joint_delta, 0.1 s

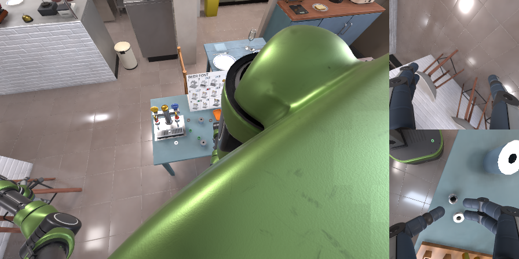R joints 57 -12 83 -24 -94 -46, 189 -442 822, 12 -2 -99, 98 -14 12, 30, tips 0 -24 129, 12 23 131, -12 23 130. L joints 18 36 57 -13 -103 -16, 688 442 1045, 45 16 -88, -89 4 -45, 126, tips 0 75 145, 12 -74 147, -12 -74 147. Torso joints 831. Base. Head -48 63. Camera 76 -47 1816, 30 -34 -89, -74 -67 0

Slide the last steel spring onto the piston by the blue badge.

R499501495501504502499t500500500i500499500m500500500 B500500500
